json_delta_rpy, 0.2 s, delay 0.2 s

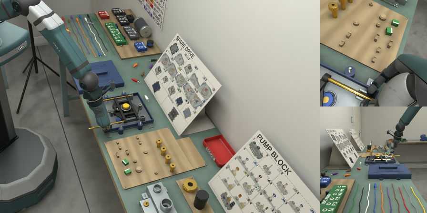R 684 21 41, -10 47 -88, 65 -64 -41, 6, tips 15 32 124, 16 63 125, 7 43 71. Base. Camera 1240 -863 1109, -26 70 -67, 88 45 12

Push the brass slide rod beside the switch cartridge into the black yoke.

{"arm": {"position": {"x": 0.1, "y": 0.1, "z": 2.9}, "grip": 0.06}}
